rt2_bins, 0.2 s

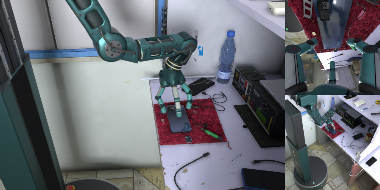R 436 65 71, 15 -39 -91, 83 -45 33, 90, tips 0 -54 153, 46 27 152, -46 27 153. Camera 280 -698 628, 3 84 -54, 100 -5 -2

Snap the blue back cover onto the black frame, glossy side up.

0 122 127 143 133 103 129 99 128 128 128 128 128 128 128 128 128
